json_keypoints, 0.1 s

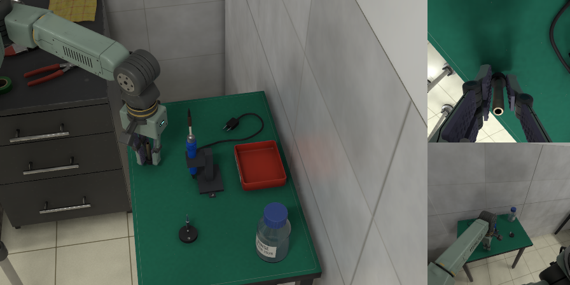R 530 171 38, 0 0 -100, 87 -49 0, 19. Camera 619 -687 1020, 4 67 -74, 100 -8 -2
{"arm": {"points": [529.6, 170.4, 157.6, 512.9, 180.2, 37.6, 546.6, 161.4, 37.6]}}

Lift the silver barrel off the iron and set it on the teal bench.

{"arm": {"points": [529.4, 170.3, 147.6, 517.4, 177.7, 27.6, 542.2, 164.0, 27.6]}}
